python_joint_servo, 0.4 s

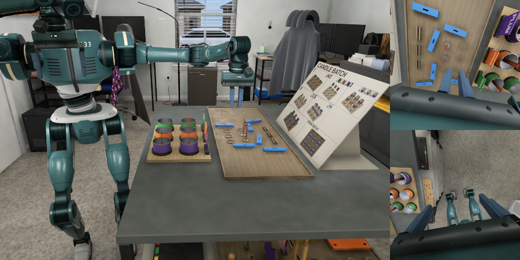R joints 120 13 -91 85 -61 97 -106, 416 1 275, 0 0 -100, 0 -100 0, 110. L joints 80 73 -65 70 -98 104 -21, 445 566 134, 0 0 -100, -28 -96 0, 16. Torso joints 368. Base. Camera 1312 128 430, -88 28 -38, 31 95 0
right.servo_j([2.092, 0.224, -1.597, 1.484, -1.071, 1.700, -1.855])
right.gripper.move(0.110)
left.servo_j([1.405, 1.279, -1.136, 1.217, -1.712, 1.815, -0.370])
left.gripper.move(0.016)
torso.move(0.368)
base.move(0.000, 0.000, 0.000)

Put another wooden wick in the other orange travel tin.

left.servo_j([1.365, 1.258, -1.150, 1.065, -1.746, 1.734, -0.509])
